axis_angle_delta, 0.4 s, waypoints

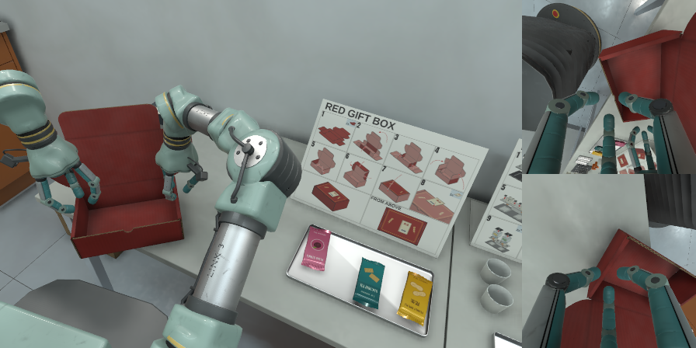R 523 8 124, -2 11 -99, -53 84 11, 28, tips 0 -23 146, 19 11 146, -18 10 146. L 372 152 186, 0 -21 -98, 70 70 -15, 34, tips 0 25 147, 22 -12 147, -22 -13 147. Base. Camera -18 -334 746, 72 17 -67, 29 -96 6

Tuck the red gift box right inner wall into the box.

right position: 0.9 1.7 -0.8; rotation: -0.02 0.99 0.16 3.1; gripper: 3.0; thumb: 0.0 -0.1 0.1; index: 0.1 0.1 0.0; middle: -0.1 0.1 0.1
left position: -0.1 0.0 0.0; rotation: 0.41 0.91 -0.07 0.2; gripper: 3.4; thumb: 0.0 0.0 0.0; index: 0.0 0.0 0.0; middle: 0.0 0.0 0.0
base: 0.0 0.0 0.0
